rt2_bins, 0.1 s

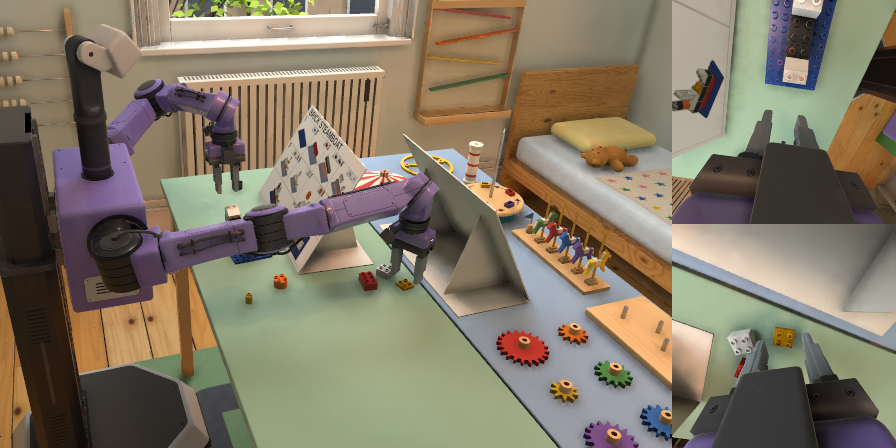R 689 -288 37, 0 0 -100, 53 -85 0, 50. L 370 143 92, 1 -10 -99, -100 -3 0, 34. Base. Camera 6 -1394 889, 35 79 -50, 93 -37 6

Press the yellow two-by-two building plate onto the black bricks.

0 128 128 129 128 128 143 119 137 145 128 126 128 125 164 128 128 128
